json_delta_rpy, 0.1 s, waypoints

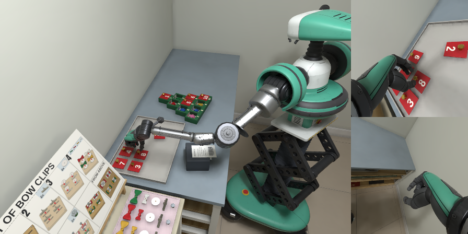R 364 -385 344, 0 0 -100, 100 -1 0, 10, tips 15 29 124, 15 65 126, 6 44 74, -10 40 66, -22 39 59. L 380 733 69, 0 -2 -100, -98 -19 1, 24, tips 15 -27 125, 24 -66 125, 6 -66 126, -10 -40 66, -21 -39 60. Base. Camera -377 1042 928, 63 -44 -64, -58 -81 0

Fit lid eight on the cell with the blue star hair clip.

{"right": {"position": {"x": 0.2, "y": 0.0, "z": -0.7}, "rotation": {"roll": 0.7, "pitch": -0.1, "yaw": 0.3}, "grip": 0.10, "thumb": {"thumb_x": 0.0, "thumb_y": -0.2, "thumb_z": 0.0}, "index": {"index_x": -0.1, "index_y": 0.1, "index_z": 0.0}, "middle": {"middle_x": -0.1, "middle_y": -0.1, "middle_z": 0.0}, "ring": {"ring_x": 0.0, "ring_y": 0.0, "ring_z": -0.6}, "little": {"little_x": 0.3, "little_y": 0.2, "little_z": -0.6}}, "left": {"position": {"x": 1.2, "y": 1.6, "z": -10.0}, "rotation": {"roll": 0.5, "pitch": 0.0, "yaw": 0.0}, "grip": 0.26, "thumb": {"thumb_x": 0.0, "thumb_y": -0.1, "thumb_z": 0.0}, "index": {"index_x": 0.0, "index_y": 0.8, "index_z": 0.1}, "middle": {"middle_x": 0.0, "middle_y": 0.3, "middle_z": -0.3}, "ring": {"ring_x": -0.1, "ring_y": 0.7, "ring_z": -0.1}, "little": {"little_x": -0.6, "little_y": 0.2, "little_z": -0.6}}, "base": {"forward": -0.4, "left": 0.6, "turn_left": 0.0}}
